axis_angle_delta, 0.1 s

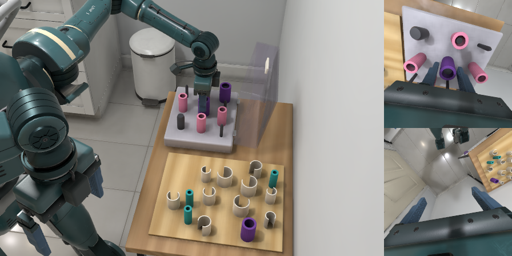R 404 -103 443, 0 0 -100, 0 100 0, 110. L 259 560 88, 0 0 -100, -38 92 0, 44. Base. Camera 765 -342 1040, -36 59 -72, 86 52 0

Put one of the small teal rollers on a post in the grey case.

right position: 0.0 0.0 0.0
left position: 0.1 -0.1 1.7
base: 0.0 0.0 0.0
